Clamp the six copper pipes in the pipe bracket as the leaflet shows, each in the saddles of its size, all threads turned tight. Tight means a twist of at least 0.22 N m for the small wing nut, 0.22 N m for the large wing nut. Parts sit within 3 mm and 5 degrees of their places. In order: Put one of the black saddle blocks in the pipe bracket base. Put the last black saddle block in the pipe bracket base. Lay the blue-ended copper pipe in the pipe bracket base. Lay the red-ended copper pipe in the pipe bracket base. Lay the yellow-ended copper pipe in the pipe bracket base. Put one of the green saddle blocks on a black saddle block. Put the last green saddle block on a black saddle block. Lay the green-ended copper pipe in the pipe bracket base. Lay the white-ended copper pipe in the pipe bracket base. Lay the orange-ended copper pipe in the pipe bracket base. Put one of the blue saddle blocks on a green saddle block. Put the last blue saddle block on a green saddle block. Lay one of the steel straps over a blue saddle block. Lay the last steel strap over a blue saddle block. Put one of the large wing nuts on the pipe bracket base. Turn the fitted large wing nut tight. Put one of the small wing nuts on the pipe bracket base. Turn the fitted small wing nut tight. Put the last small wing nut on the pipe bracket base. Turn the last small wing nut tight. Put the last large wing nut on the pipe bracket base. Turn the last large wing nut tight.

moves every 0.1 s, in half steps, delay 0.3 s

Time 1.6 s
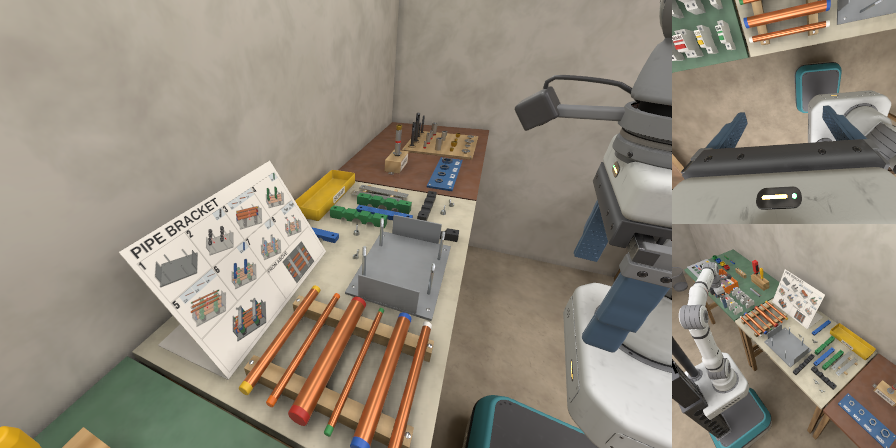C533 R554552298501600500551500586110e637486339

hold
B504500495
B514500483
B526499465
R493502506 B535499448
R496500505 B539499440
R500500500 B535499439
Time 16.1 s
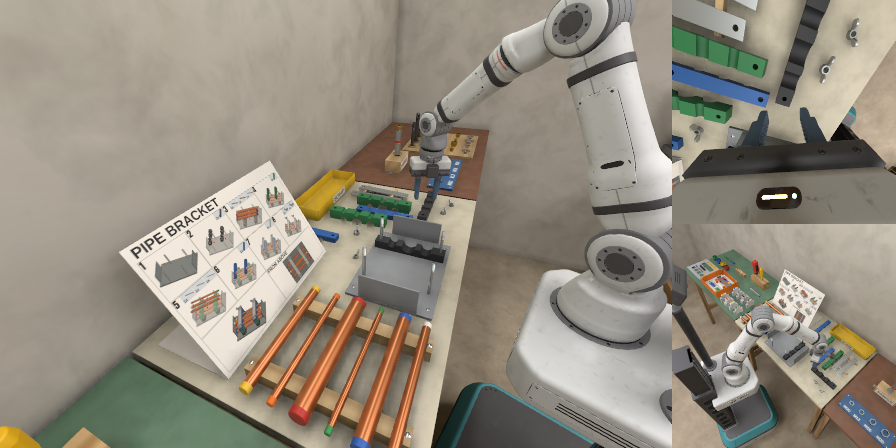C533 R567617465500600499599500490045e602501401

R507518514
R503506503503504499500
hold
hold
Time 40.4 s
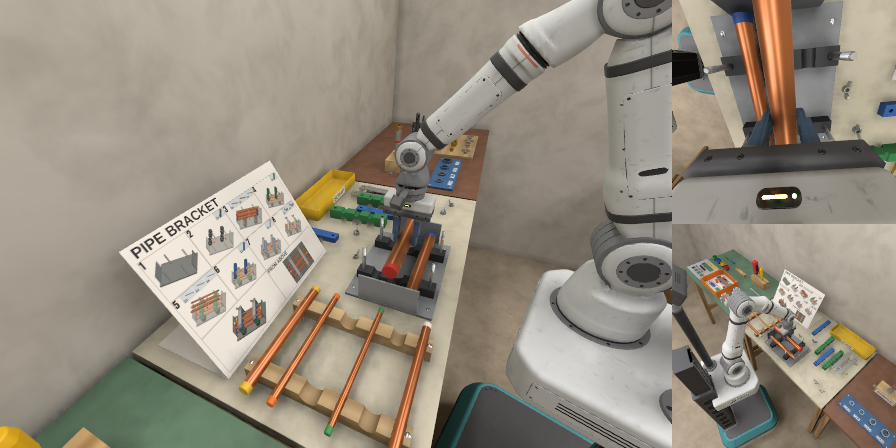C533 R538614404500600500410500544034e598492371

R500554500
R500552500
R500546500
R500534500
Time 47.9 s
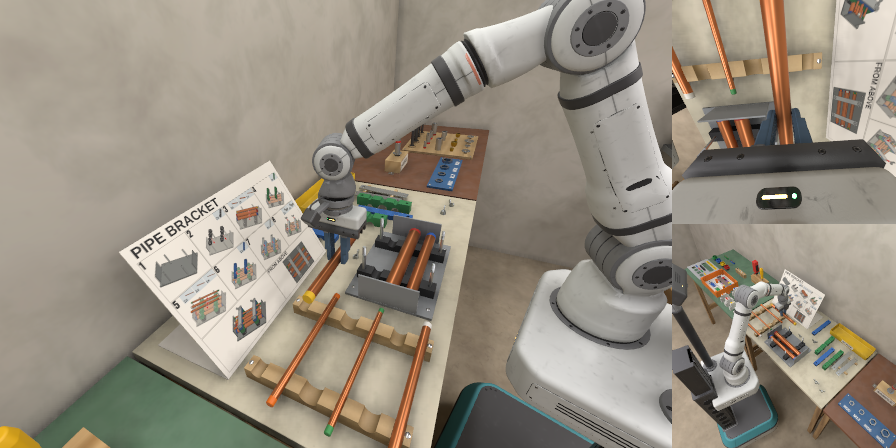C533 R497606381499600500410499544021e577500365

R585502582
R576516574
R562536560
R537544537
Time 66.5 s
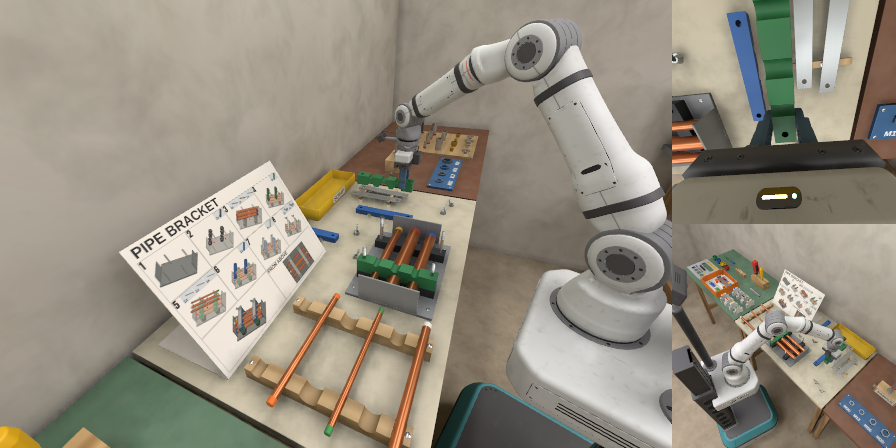C533 R552614481500600500544500590030e594510410

R515500385
R515500385
R513498384
R515498385
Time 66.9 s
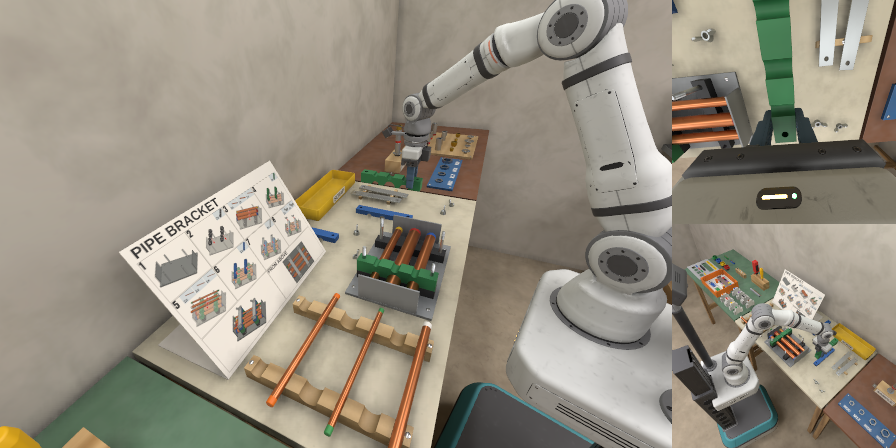C533 R554605463501600500544499590030e599499396

R515500385
R514500387
R512498392
R511500405
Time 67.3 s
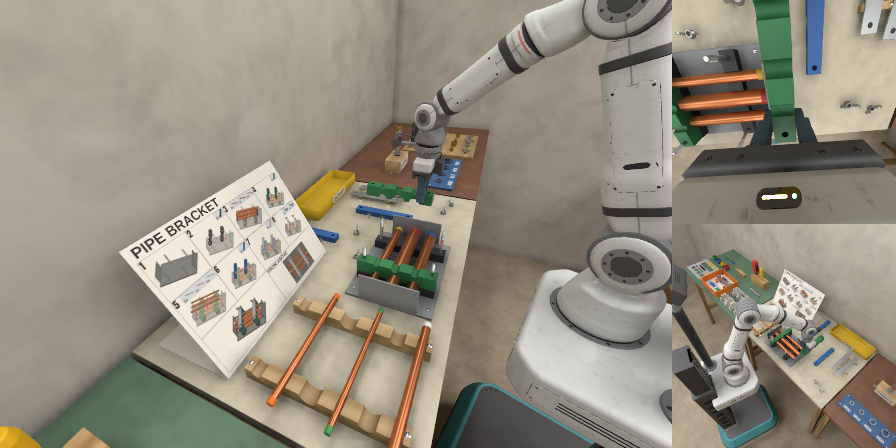C533 R557605440501600500544499590030e605492381

R508508432
R505516461
R501514483
R500510494
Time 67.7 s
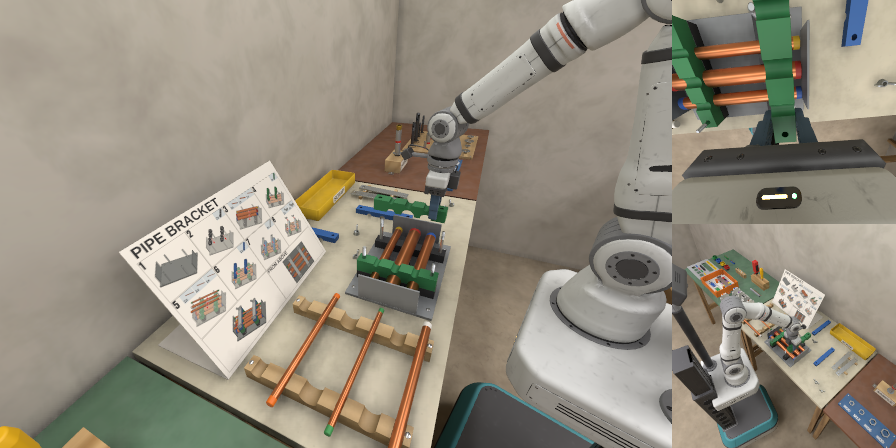C533 R560605418501600501544499590030e612488368

hold
hold
hold
hold
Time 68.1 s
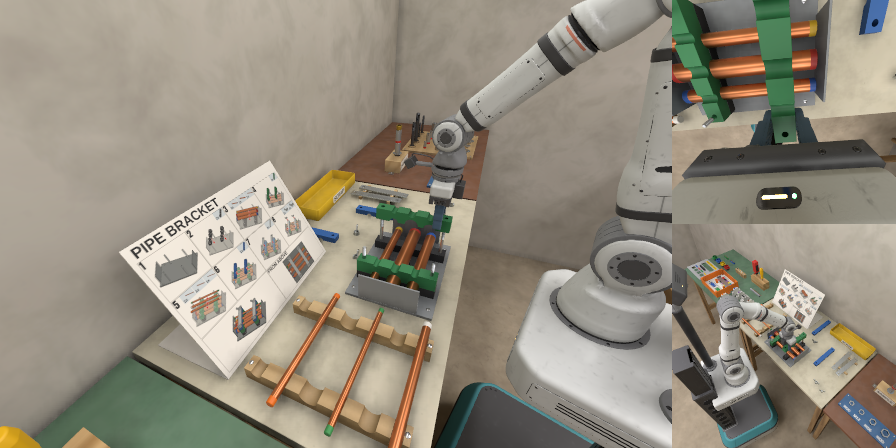C533 R560608413501600500544500590030e613488367

R499504502
R499510502499498502500
R499516502
R500522500
R500538500
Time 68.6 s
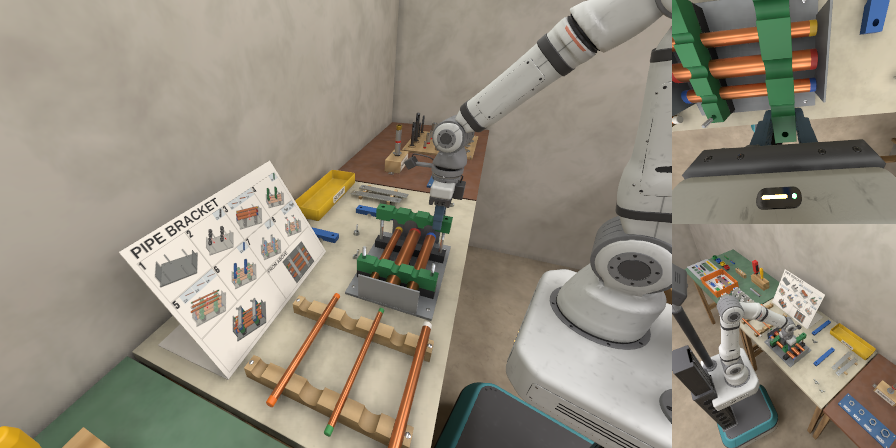C533 R560608413501600500544500590030e613488367

R500554500
R500562500
R500558500
R500544500
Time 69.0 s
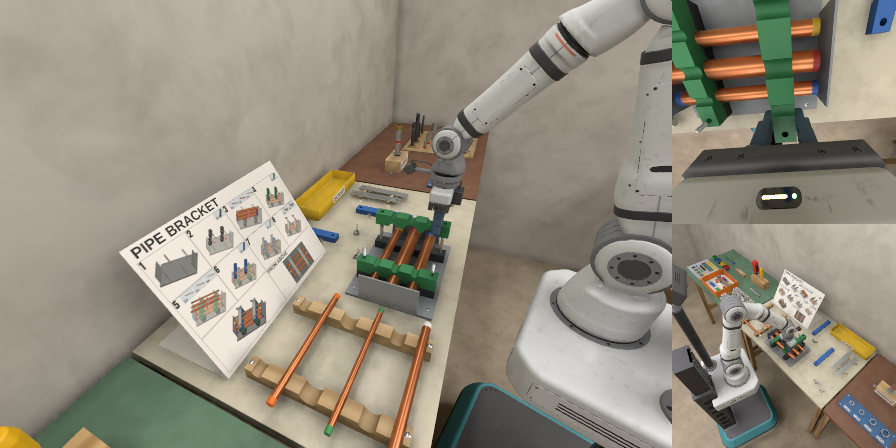C533 R560613413500600500544500590030e610489370

R500526500
R500510500
R500502500
hold
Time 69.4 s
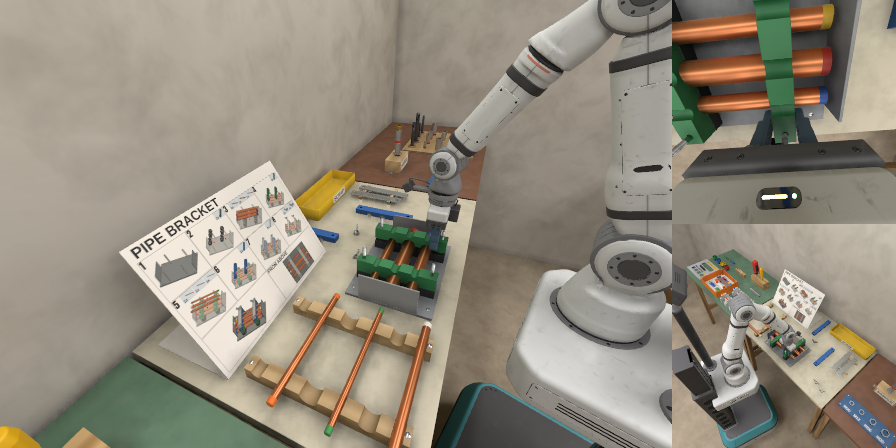C533 R560625413500600499544500590030e603492376

hold
R500500500500500500512
hold
hold
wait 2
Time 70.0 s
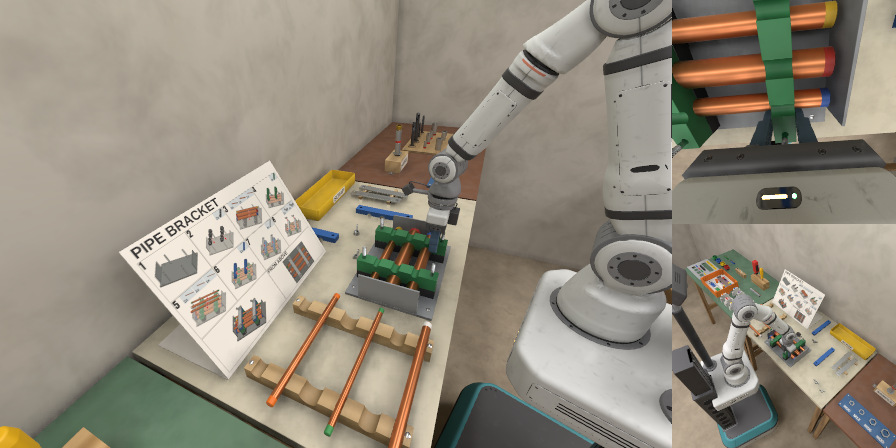C533 R560626413500600500544500590030e602492377

hold
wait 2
R500480500
R500456500
R500424500
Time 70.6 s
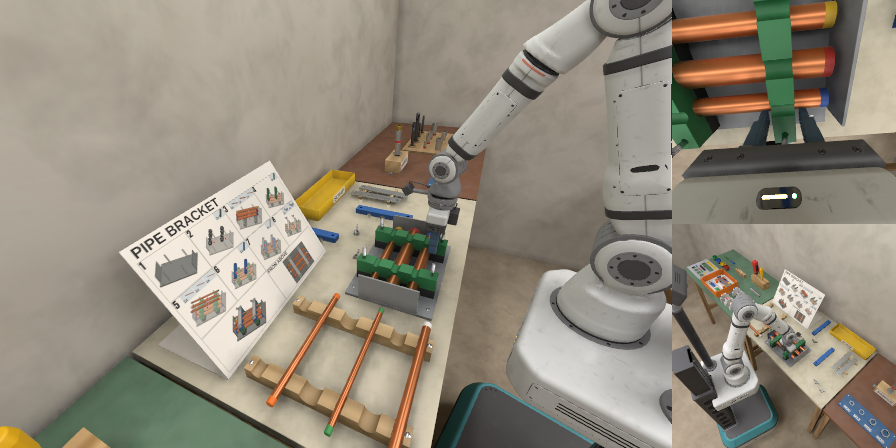C533 R560626413500600500544500590042e602492377

R498410495500498500497
R480418470500482500500
R459442442500464500496
R440470419500450500500
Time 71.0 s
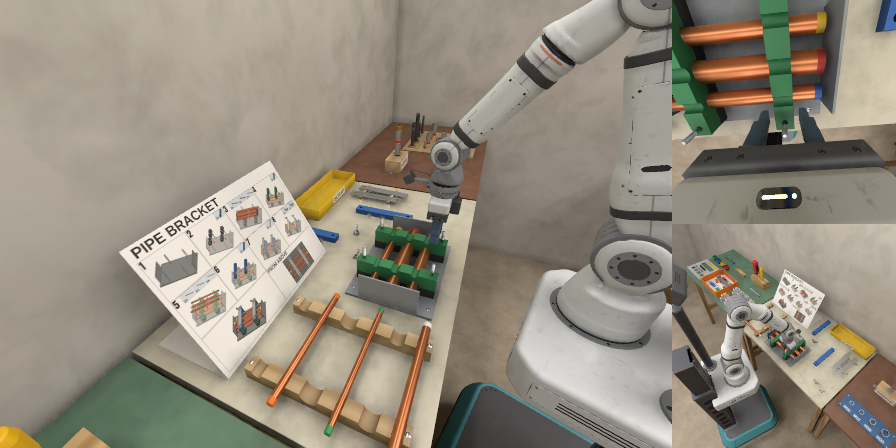C533 R560616413500600500544500590042e607490373

R433488410500444500500
R430500407500440500500
R429502404498440499496
R429502404498440499500
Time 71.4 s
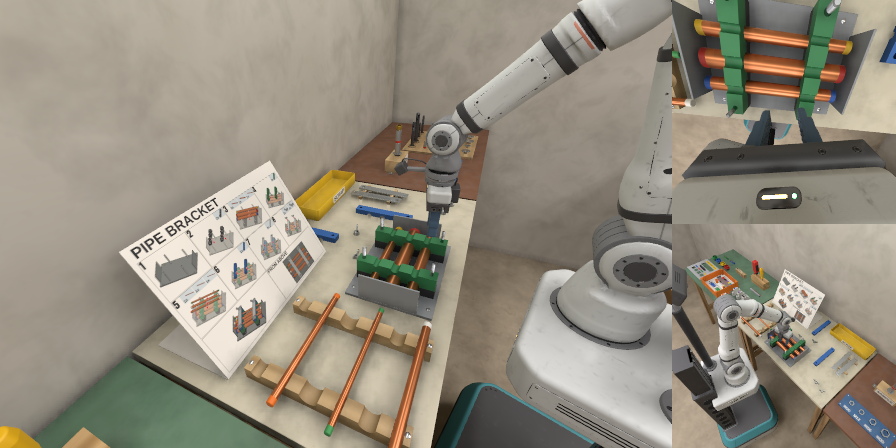C533 R552605402500600500520500598038e613487364

R429500404497440501500
R430502402499440502500
R429502404499440502496
R429504404500442500500
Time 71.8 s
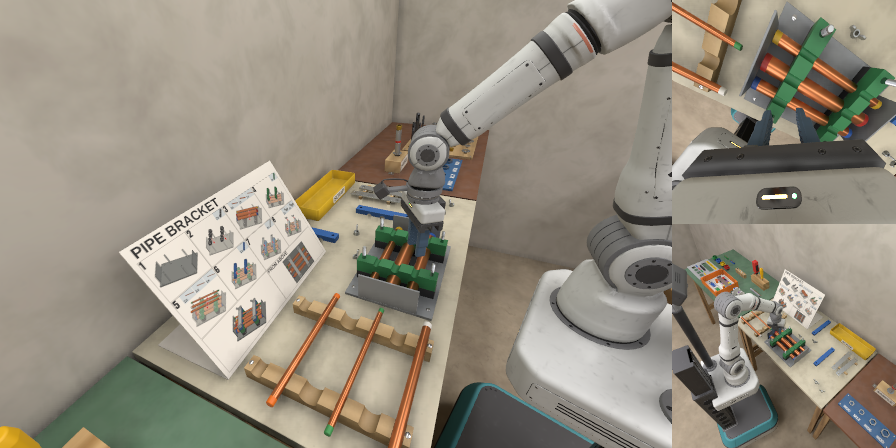C533 R538605383501600500479500598034e608488361

R429508404498442499500
R430524407497442501500
R434540413497442501500
R443556423499448502500
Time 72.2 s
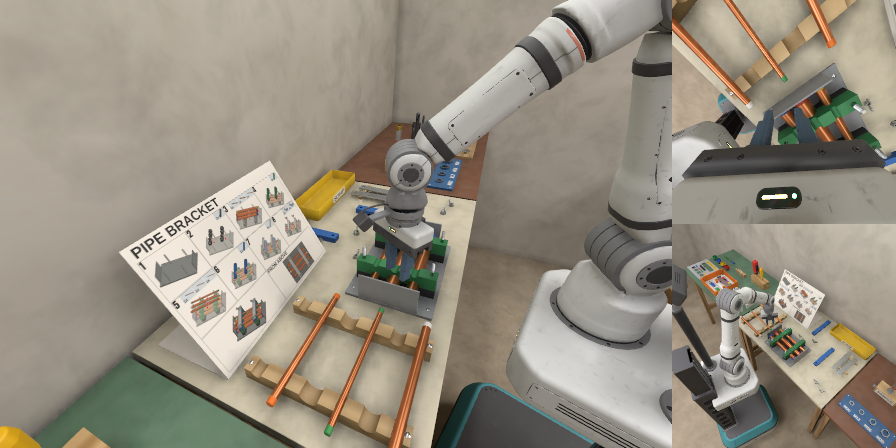C533 R524606364501600501442500582030e599490358

R453562435500456500500
R468554457499470502500
R480538475499480502500
R492520488
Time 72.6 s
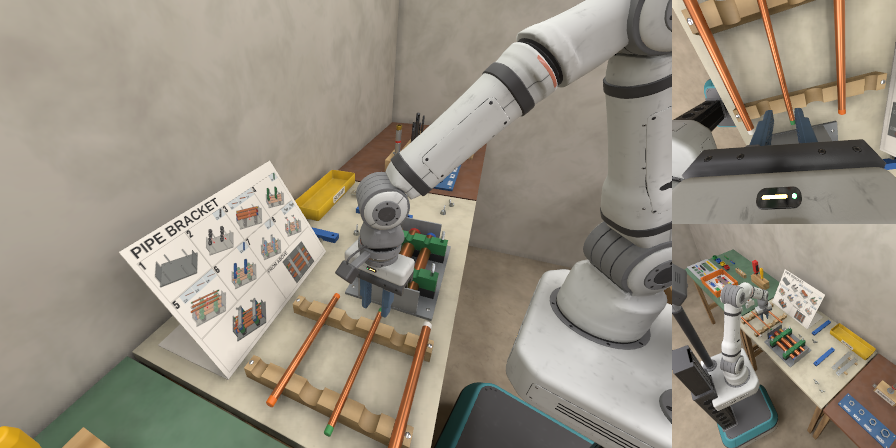C533 R512614347500600500416500554030e586495352

hold
hold
hold
R494508489
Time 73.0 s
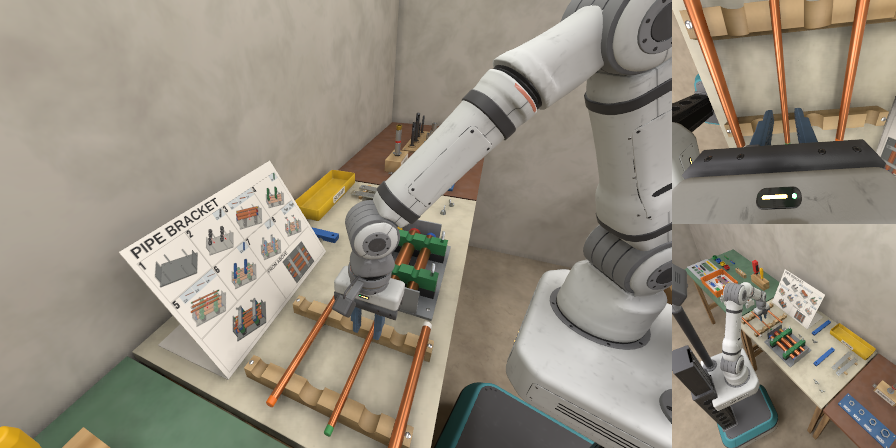C533 R508621342500600500410500544030e578499349

R488516478
R482526465
R480530459
R485536468
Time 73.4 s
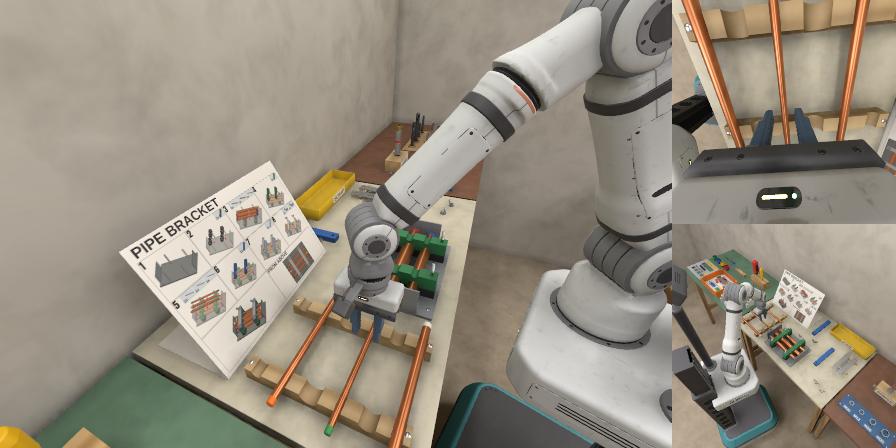C533 R508622341500600500410500544030e577500349

R491534481
R499528493
R501518498
hold
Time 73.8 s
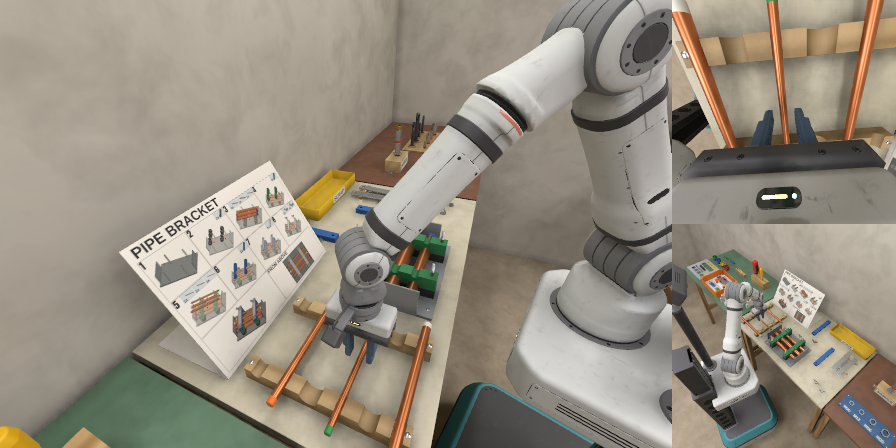C533 R504628334500600500410500544030e571504345

R500502500
R500500500
R500500500500500500470
hold
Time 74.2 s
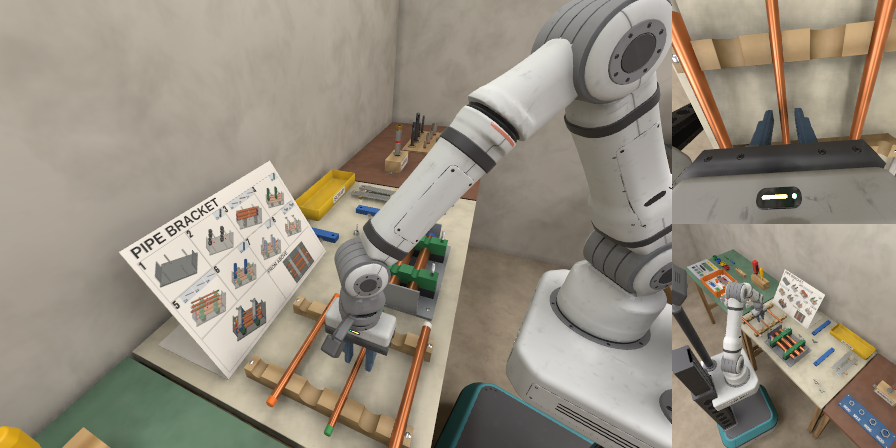C533 R504631334500600500410500544030e569505345

hold
hold
hold
hold
hold
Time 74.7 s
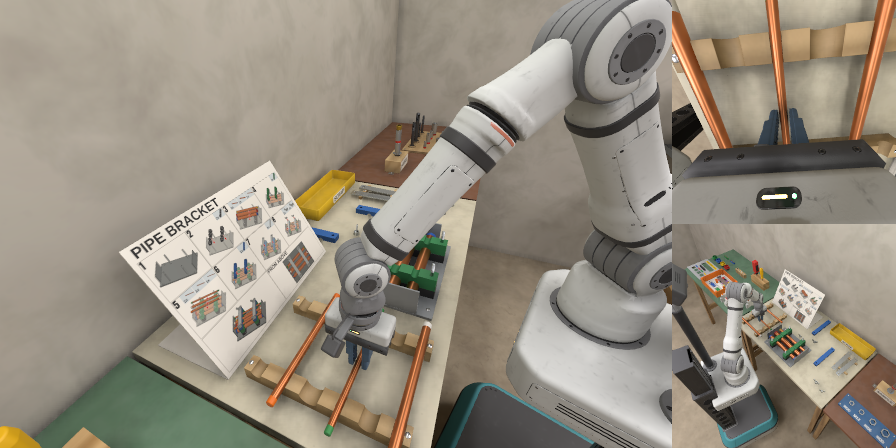C533 R504631334500600500410500544012e569506345

hold
R500480500
R500458500
R500428500
R505416509
R512426539
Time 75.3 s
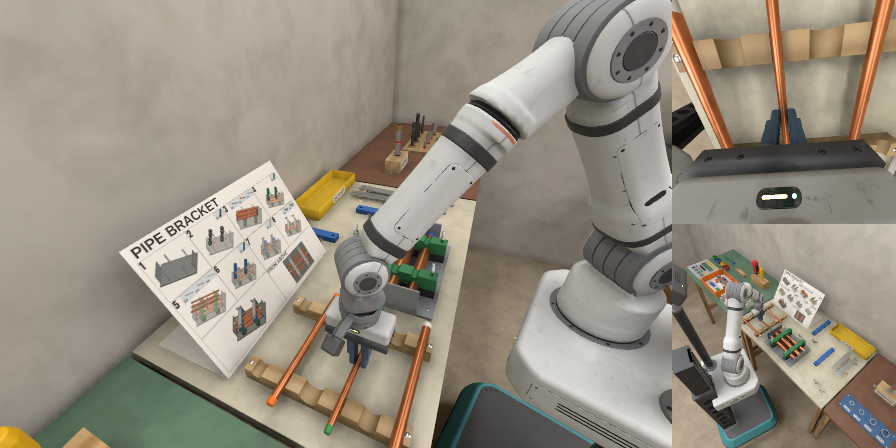C533 R504629334500600500410500544011e569505345

R523454576
R530480601
R532494606
R534500607
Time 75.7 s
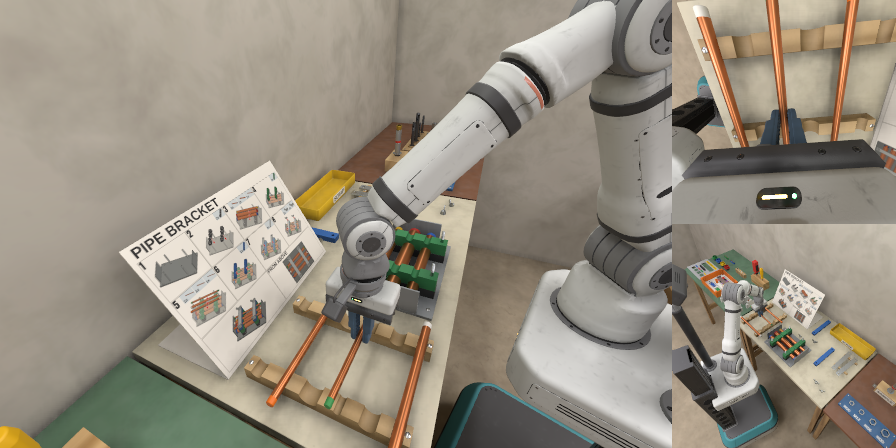C533 R506615338499600500410499544011e578499347

R533500609
R533500609501500498500
R533498609
R533500609
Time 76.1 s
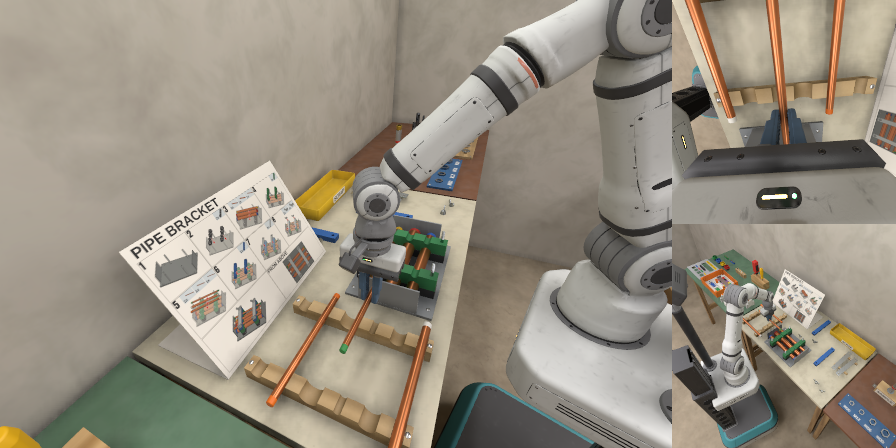C533 R512614360500600499410500544011e584496355

R533500609
R533500609
R531500608
R530500601
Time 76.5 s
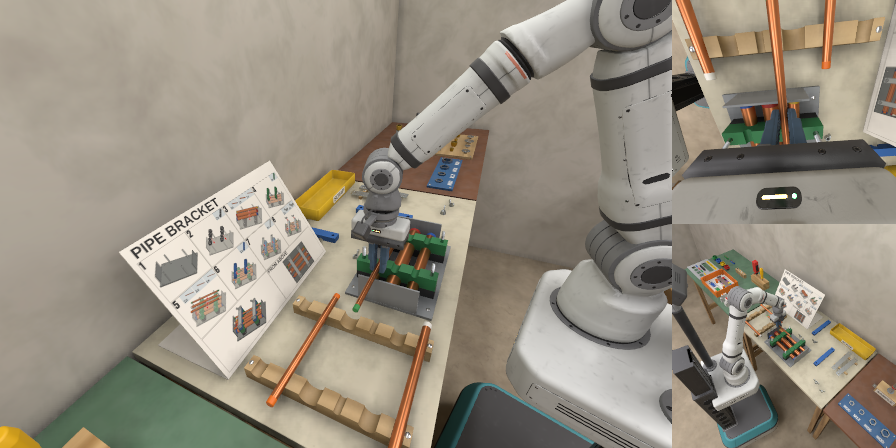C533 R518613378500600499410500544011e588495363

R526502589
R519508564
R511516541
R505514519
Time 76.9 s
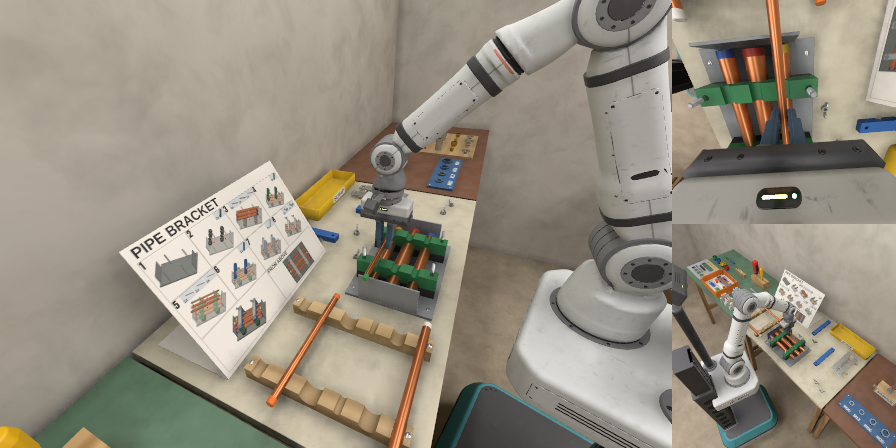C533 R525614402500600499410500544011e590495371

R503508508
hold
R500502500
hold
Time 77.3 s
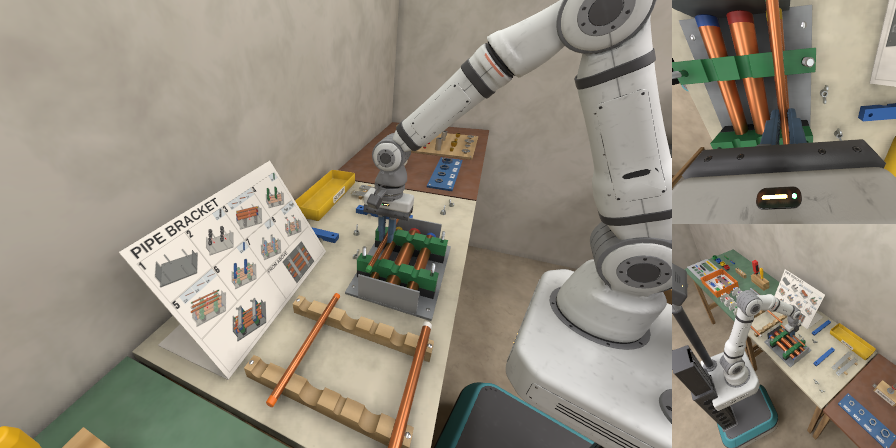C533 R527616410500600499410500544011e589496376

hold
hold
R503512499
R504526500
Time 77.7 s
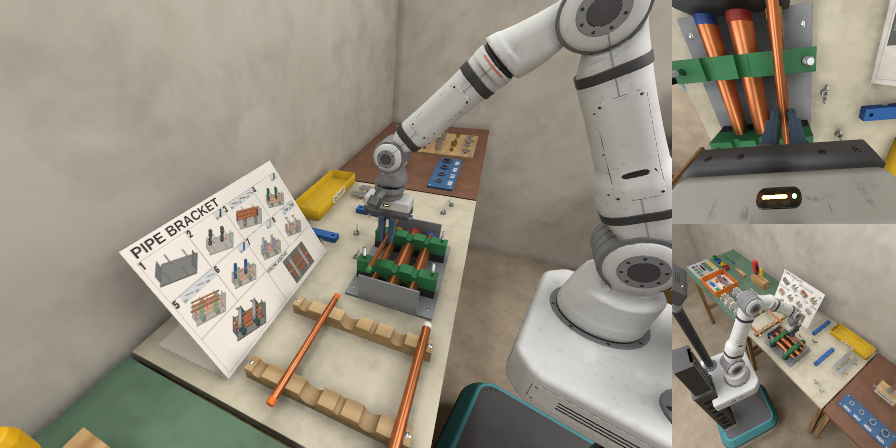C533 R527617410500600500410500544011e589496376

R504530500
R502520501
R501510498
hold
hold
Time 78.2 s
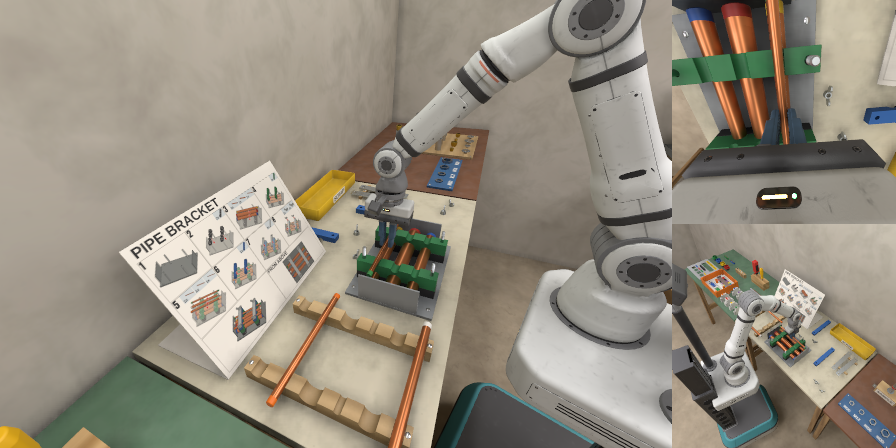C533 R527621410500600500410500544011e587497377

hold
R500500500500500500513
hold
hold
hold
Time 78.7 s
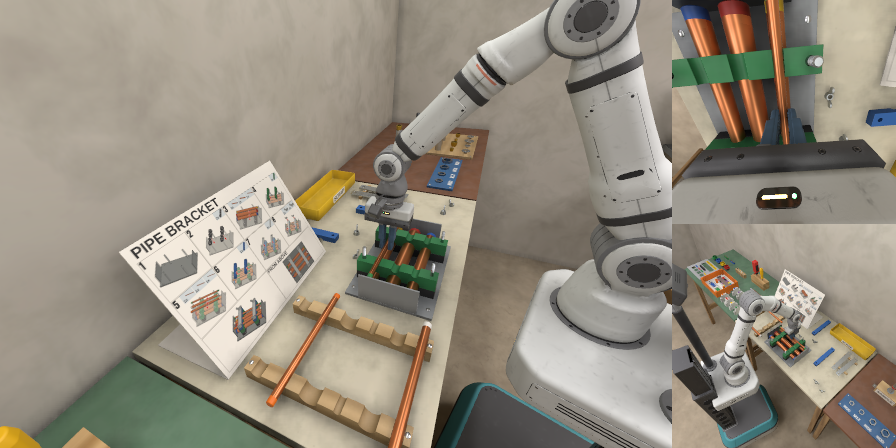C533 R527622409500600500410500544011e586498377

hold
hold
R501480498
R502462490
R503456460
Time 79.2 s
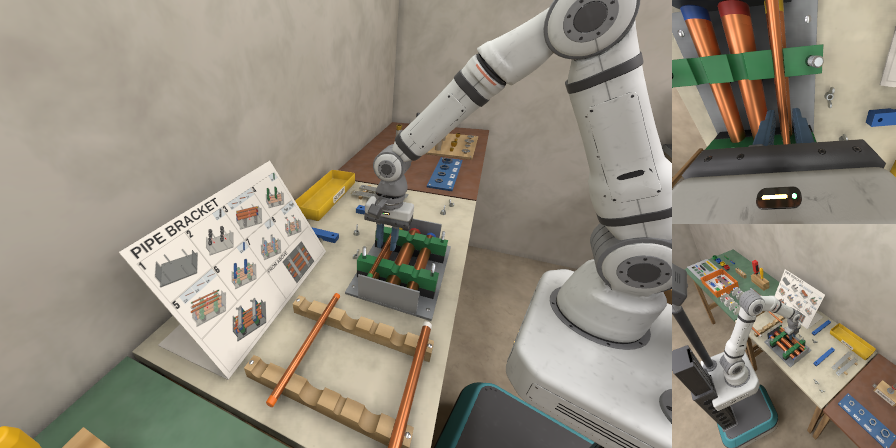C533 R527622409500600500410500544024e586498377

R504464426500500500503
R504478400
R504490391500500500505
R505500388
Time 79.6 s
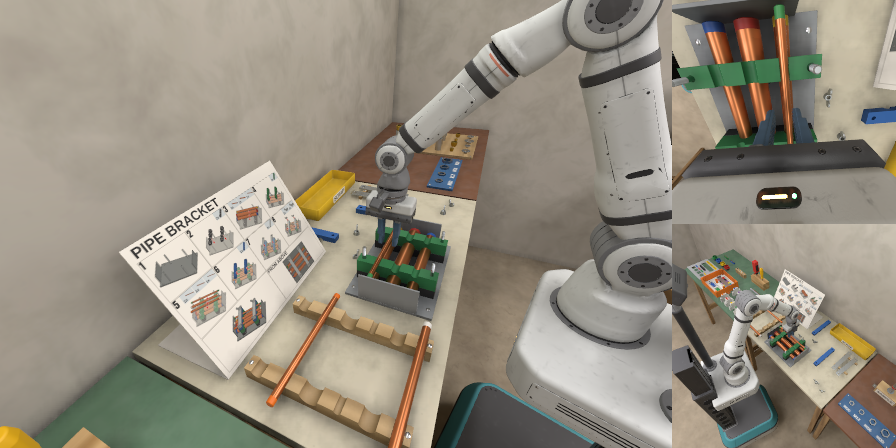C533 R528616405500600500410500544024e590496374

R504502385
R506500386
R506498386497500501503
R506500386
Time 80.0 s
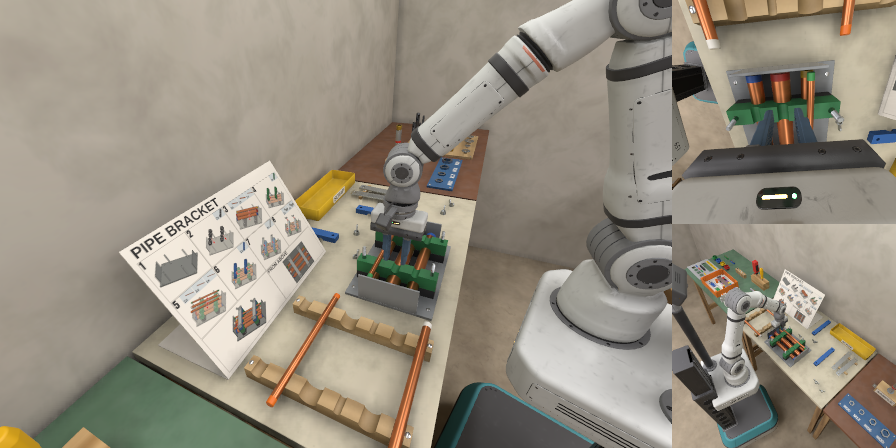C533 R529614383500600500410500544029e594492365

R504502385
R504504385
R503508387
R503518398
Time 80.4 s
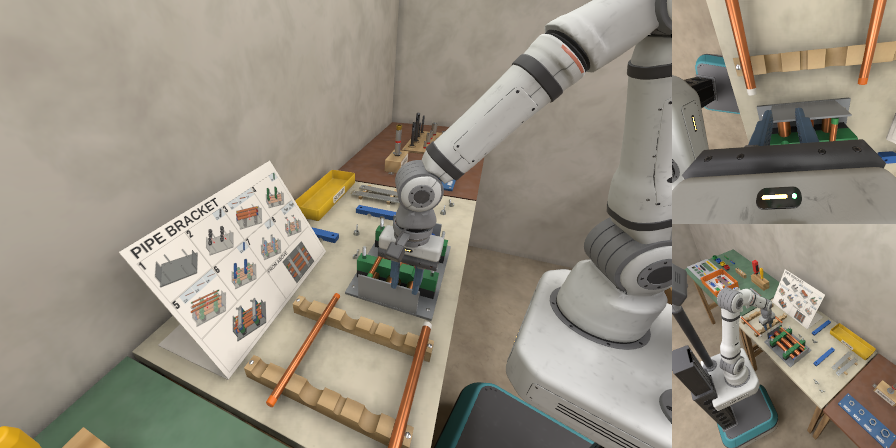C533 R530614360500600500410500544032e597491357

R502528410
R501528434
R500522457
R499512480
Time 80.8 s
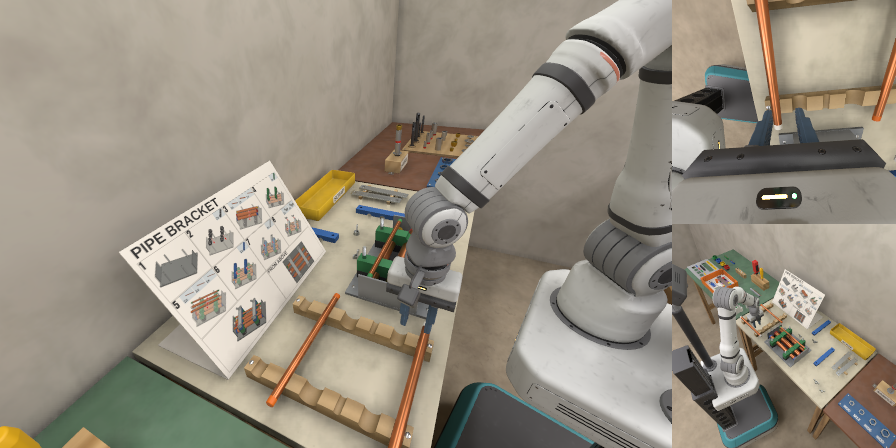C533 R531616339500600500410500544032e597491350

hold
hold
hold
R494508489
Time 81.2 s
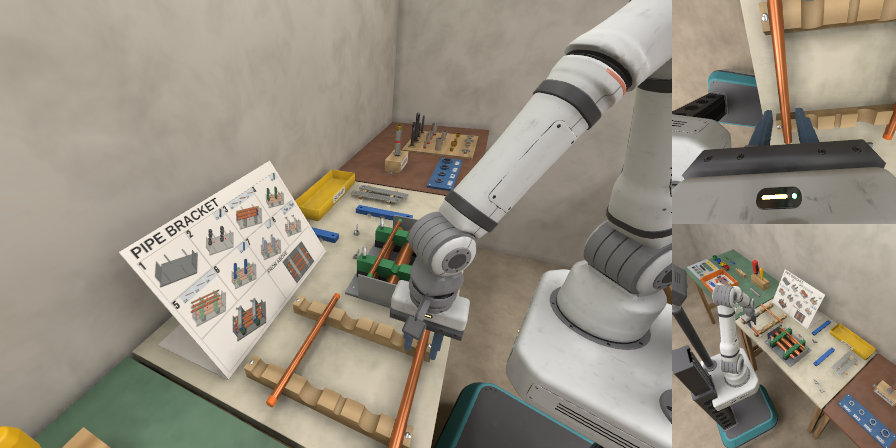C533 R531620331500600500410500544032e593492346

R488518476
R481530462
R478534459
R485538468
R492538484
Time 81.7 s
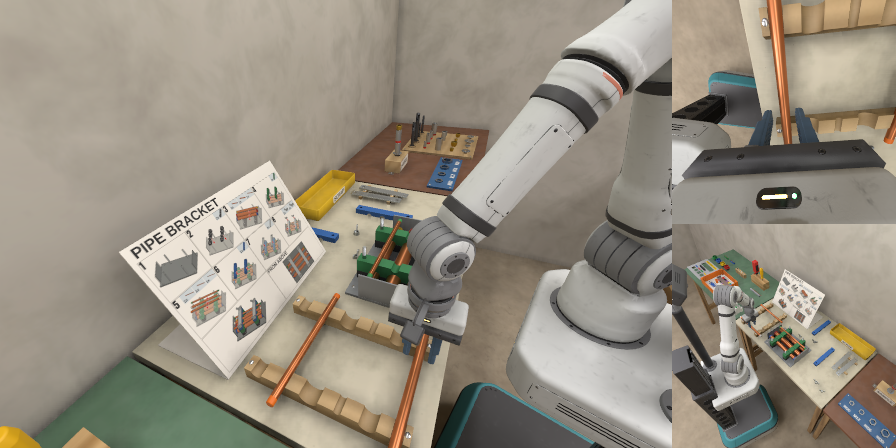C533 R530622329500600500410500544032e590493345

R498532495
R498522499500498500500
hold
hold
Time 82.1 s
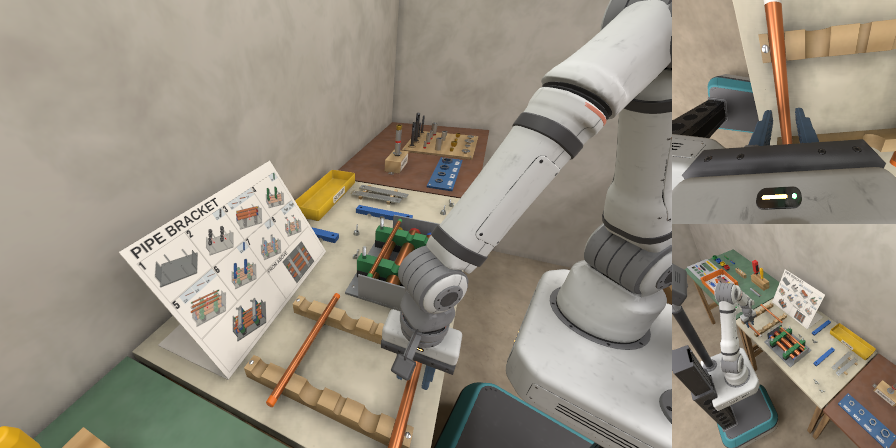C533 R527629323500600500410500544032e583497341

hold
R502500501500500500468
hold
R500500500
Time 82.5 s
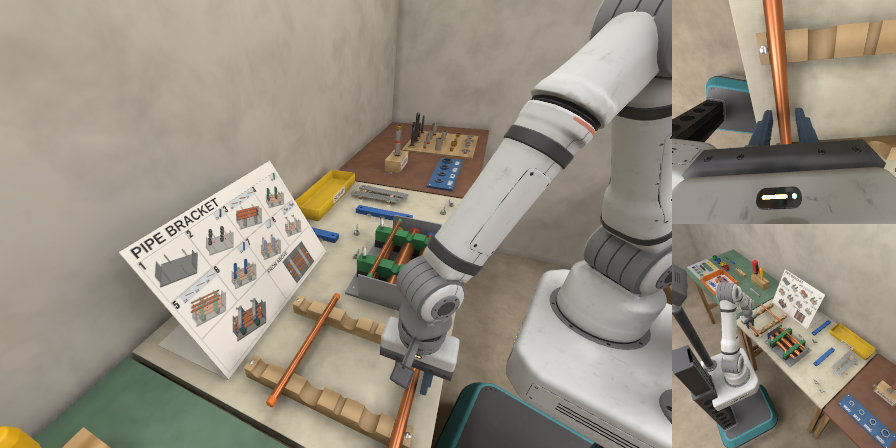C533 R526632323500600500410500543032e580499340

hold
hold
hold
hold
hold
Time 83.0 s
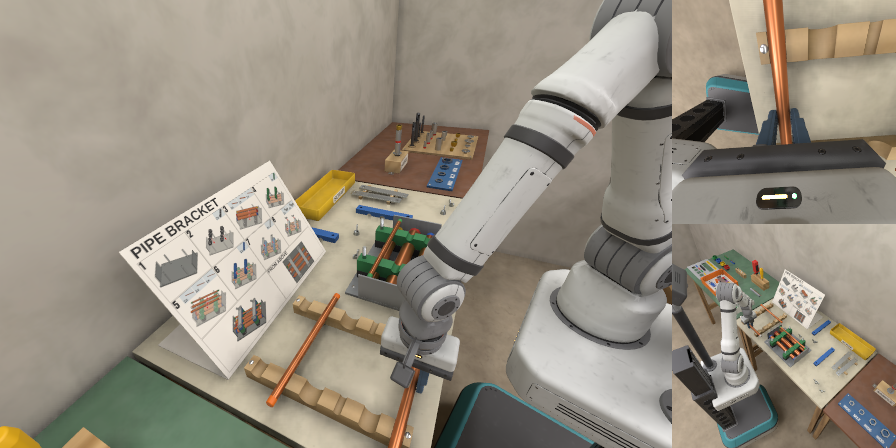C533 R526632323500600500410500543018e580499340

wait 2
R500480500
R500458500
R500426500
R501406503
R502394512
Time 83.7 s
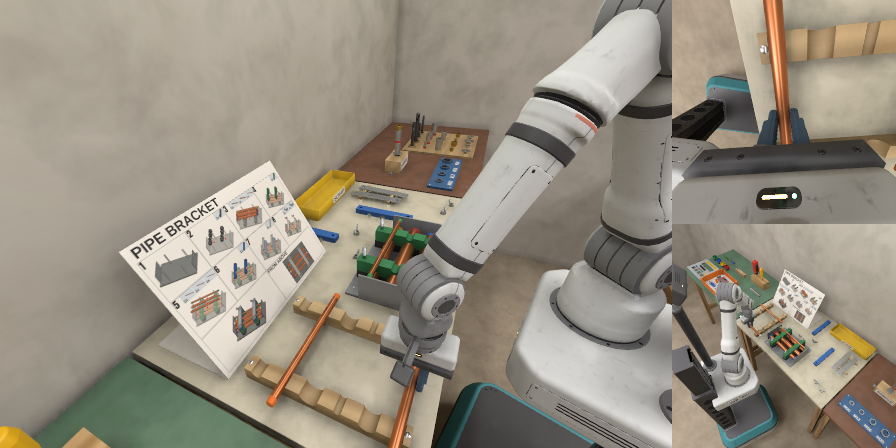C533 R526630323500600500410500543017e581498340

R506402528
R509436562
R513474594
R517496613
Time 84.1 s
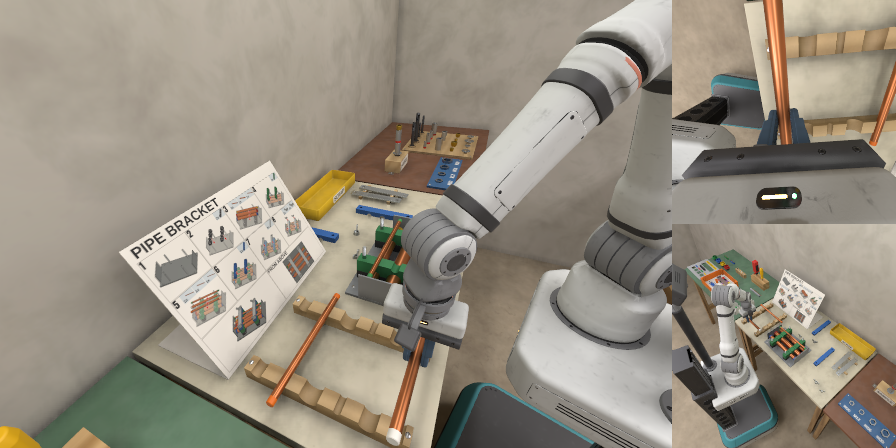C533 R526614324500600500410500543017e593493344

R515500616
R515500616
R515502616
R515500616
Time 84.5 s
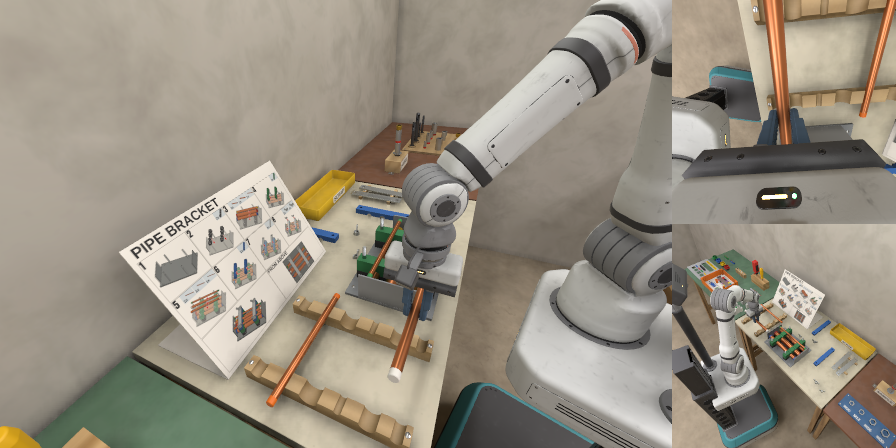C533 R529606343500600499410500543017e602489351

R518500615
R518500615
R517502617
R515504616
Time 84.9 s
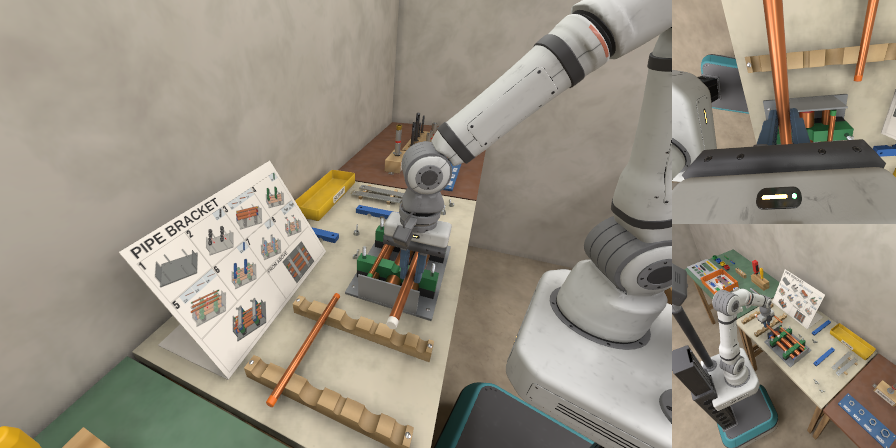C533 R532606365500600499410500543017e605489356

R514508614
R512524602
R510542586
R509548558503500499500
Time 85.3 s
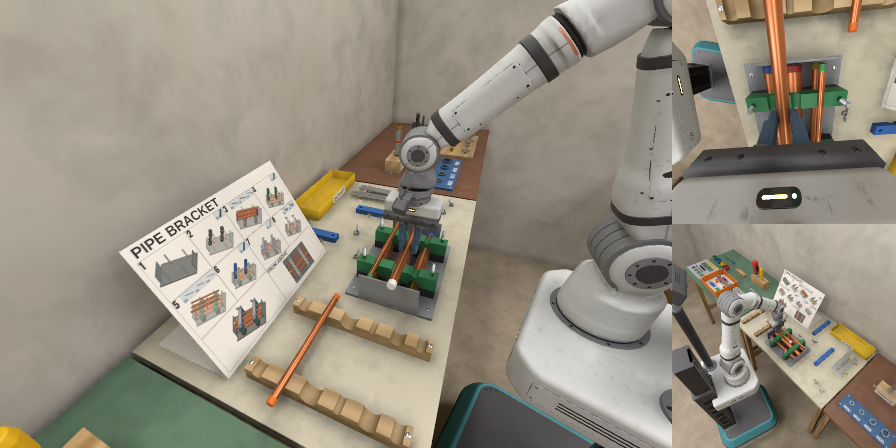C533 R536606388500600499410500543017e604489362

R505538535
R502522516
R501512507
R499504502
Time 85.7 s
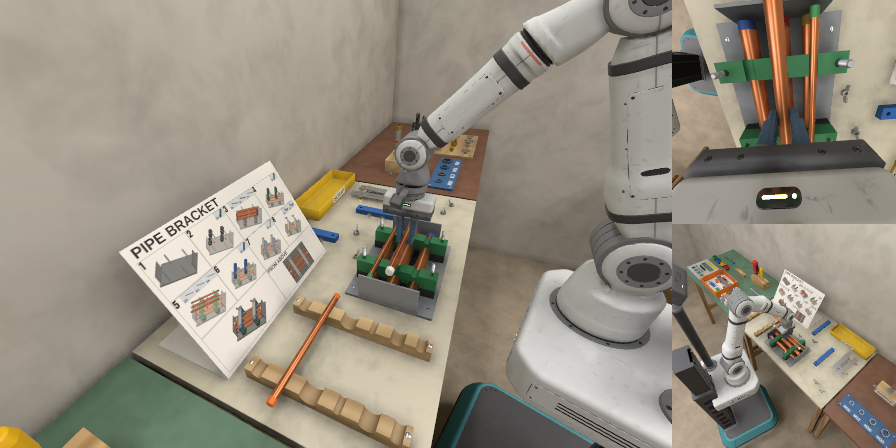C533 R538614403500600499410500543017e599491370

hold
hold
hold
R502510501
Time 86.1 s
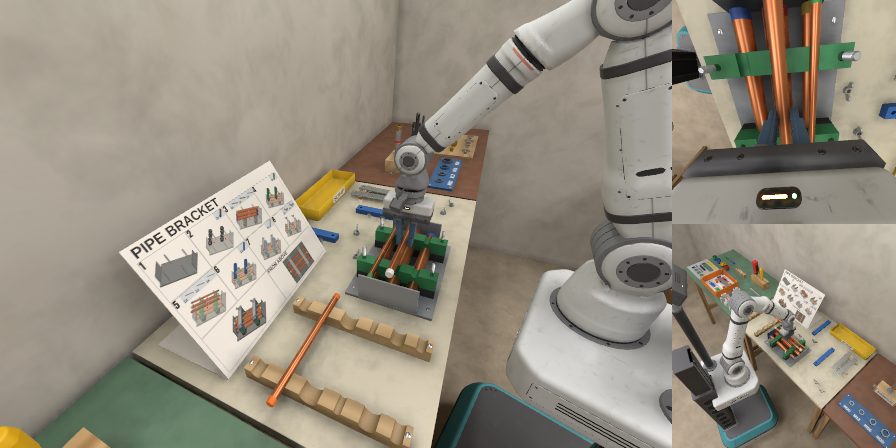C533 R538616405500600500410500543017e596492372

R503520499
R503528499
R501524498
R500518500
R500512500
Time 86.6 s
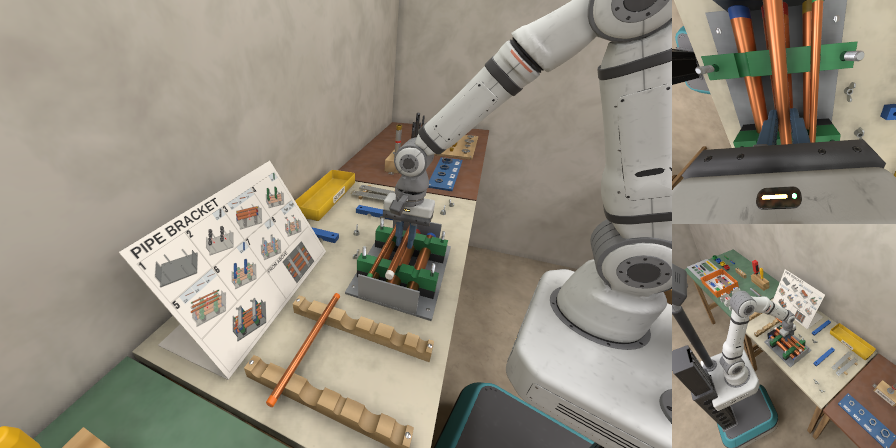C533 R538618405500600500410500543017e595493372

R500506500
hold
hold
R500500500500502500513
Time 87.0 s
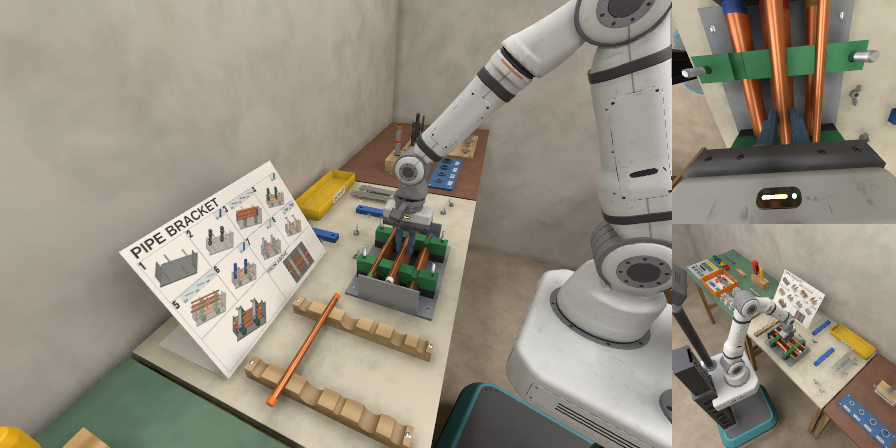C533 R538622404500600500410500543017e593494374

hold
hold
hold
hold
hold
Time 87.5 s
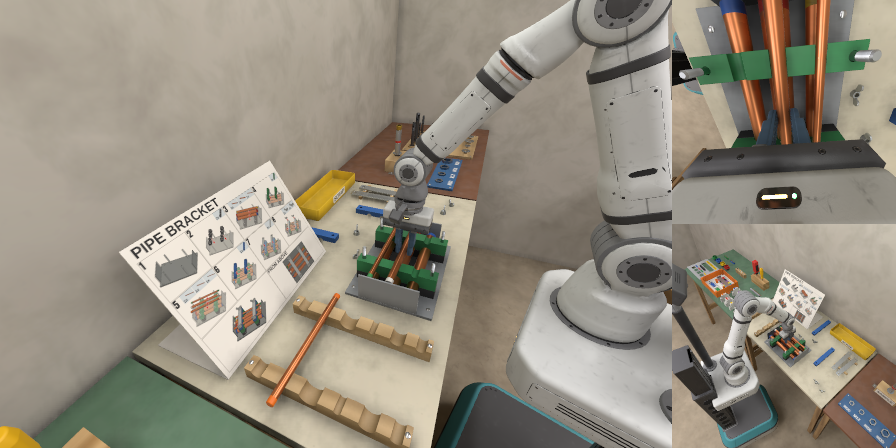C533 R538623404500600500410500544018e592494374

R500480500
R497464497
R477456478
R454464455
R431478437
